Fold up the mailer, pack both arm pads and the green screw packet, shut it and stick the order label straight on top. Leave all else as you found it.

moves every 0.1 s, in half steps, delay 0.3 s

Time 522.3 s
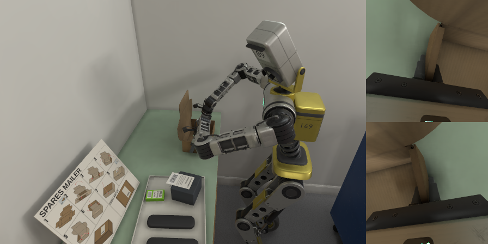C531 R515712577465593508524500597010e588622602 L500712516466594508524500597009e515647441

hold
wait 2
R498502500500500502540 L498504500500500502540
L498504500500500502540
R498502500 L498504500500500502540
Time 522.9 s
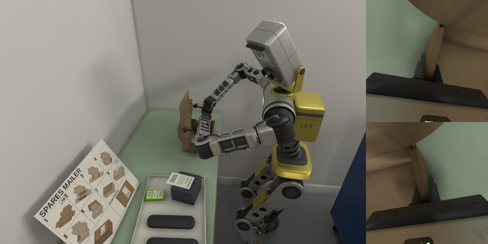C531 R516712577466594508524500597010e588622602 L500712516466594508524500597009e515647441

R498496500 L498498498498500502527
R500458502498500504500 L501456494
R500414504 L505406489500500502500
R504390504500492502500 L508380483
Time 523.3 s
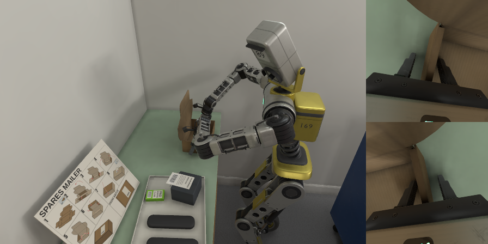C531 R515711577465593508524500597050e588622602 L500711516466594508524500597066e515647441

R506394503500478502500e546458513 L509388471e479444472
R511418507500460502500 L507418437500498498500
R517444508498442502500 L505450403500494496500
R521462508498434502500 L502476383497494494500
